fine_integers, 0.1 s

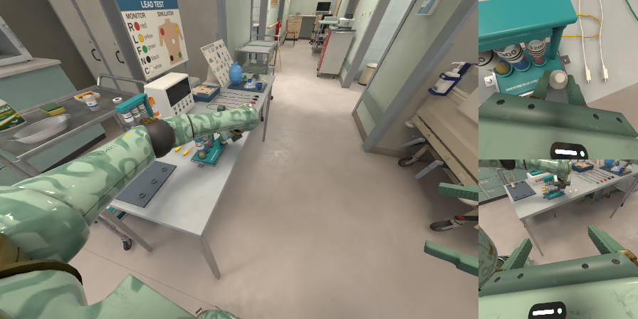R 416 -215 256, 36 82 -44, 93 -32 17, 110. L 691 325 63, 26 60 -76, 92 -40 -1, 32. Base. Camera 186 32 494, 66 28 -70, 39 -92 0
41624,-21516,25621,-18193,-14422,-12759,11000,69097,32546,6299,-22009,-14366,-8134,3226,0,0,0

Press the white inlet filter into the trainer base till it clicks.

41632,-21496,25622,-18191,-14429,-12764,11000,69879,34382,5831,-22027,-14367,-8176,0,-3,6,1
